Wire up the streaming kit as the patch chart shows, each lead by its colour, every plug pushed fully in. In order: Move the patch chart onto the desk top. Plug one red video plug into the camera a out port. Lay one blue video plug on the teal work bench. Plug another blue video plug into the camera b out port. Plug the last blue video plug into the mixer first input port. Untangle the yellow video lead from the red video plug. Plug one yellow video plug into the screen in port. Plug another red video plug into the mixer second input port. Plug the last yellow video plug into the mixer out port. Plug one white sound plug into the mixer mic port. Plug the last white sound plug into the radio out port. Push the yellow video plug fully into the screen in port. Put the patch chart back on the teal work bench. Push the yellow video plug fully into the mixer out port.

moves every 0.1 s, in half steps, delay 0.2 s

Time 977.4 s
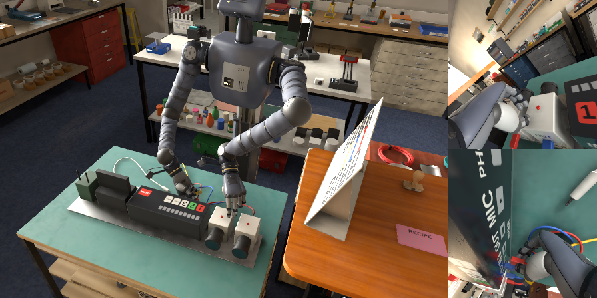C537 R481731469568504427505599510006t513533625i522554626m506555625r490543556l478541551e444700581 L516713440506594466482535592015t515468624i524438625m506438625r490460566l479460560e566622467

hold
hold
R500502496502500499500
R498502496500502500500
R497504495496504505500e494498506
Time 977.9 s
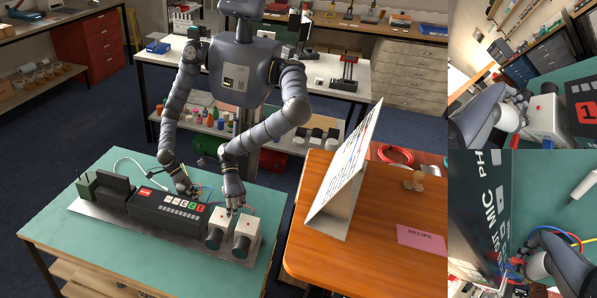C537 R481731469568504427505599510006t514533625i524553626m507555626r490543556l478541551e444700581 L516713440506594466482535592015t515468624i524438625m506438625r490460566l479460560e566622466

R495504491
R493502488499500503500 Lt500518502
R494502485
R497502486
R497500486t504529488i496485494m498487493
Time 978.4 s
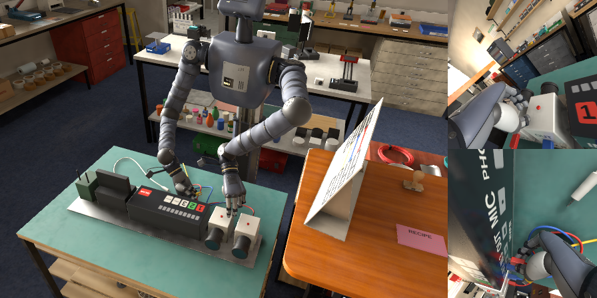C537 R480731468567504426503600508006t514533625i524553626m507555626r490543556l478541551e443699581 L516713440506594466482535592015t515468624i524438625m506438625r490460566l479460560e566622467

Rt505532486i496483493m498485492
R497500490t506535484i496482492m498484491
Rt507537483i496481491m498483491
hold
hold
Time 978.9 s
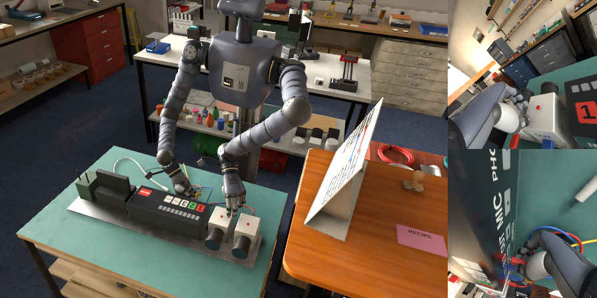C537 R480731467568505426503600509006t513533625i525553626m507555626r490543556l478541551e443699580 L516713440506594466482535592015t515468624i524438625m506438625r490460566l479460560e566622467

hold
R495496487501504497500 Lt500519503
R496494484506504490500
R495494482506504490500
R492494477
